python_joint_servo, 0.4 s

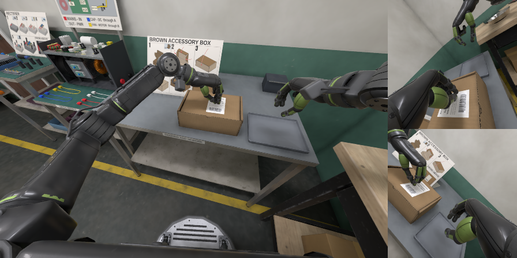R joints 95 75 -67 134 68 -79 54, 435 -260 190, 26 1 -96, 96 8 26, 22, tips 15 28 125, 24 65 125, 6 66 125, -10 40 66, -21 40 59. L joints 75 19 -57 80 95 -61 -28, 540 -65 137, 7 -36 -93, -19 91 -37, 0, tips 15 -44 123, 22 -54 126, 3 -51 125, -13 -52 122, -28 -54 109. Torso joints 276. Base. Camera 101 2 444, 67 3 -74, 5 -100 0
right.servo_j([1.658, 1.304, -1.168, 2.331, 1.181, -1.372, 0.951])
right.gripper.move(0.022)
right.move_thumb(0.015, 0.028, 0.125)
right.move_index(0.024, 0.065, 0.125)
right.move_middle(0.006, 0.066, 0.125)
right.move_ring(-0.010, 0.040, 0.066)
right.move_little(-0.021, 0.040, 0.059)
left.servo_j([1.313, 0.332, -0.991, 1.390, 1.662, -1.060, -0.480])
left.gripper.move(0.000)
left.move_thumb(0.015, -0.044, 0.123)
left.move_index(0.022, -0.054, 0.126)
left.move_middle(0.003, -0.051, 0.125)
left.move_ring(-0.013, -0.052, 0.122)
left.move_little(-0.028, -0.054, 0.109)
torso.move(0.276)
base.move(0.000, 0.000, 0.000)

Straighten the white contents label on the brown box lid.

right.servo_j([1.692, 1.298, -1.142, 2.335, 1.226, -1.413, 0.948])
right.gripper.move(0.096)
right.move_thumb(0.015, -0.011, 0.123)
right.move_index(0.024, 0.103, 0.126)
right.move_middle(0.006, 0.106, 0.125)
right.move_little(-0.021, 0.040, 0.058)
left.servo_j([1.345, 0.528, -0.950, 1.572, 1.684, -1.105, -0.336])
left.gripper.move(0.096)
left.move_thumb(0.015, 0.013, 0.123)
left.move_index(0.021, -0.106, 0.124)
left.move_middle(0.004, -0.105, 0.126)
left.move_ring(-0.012, -0.102, 0.123)
left.move_little(-0.029, -0.102, 0.103)
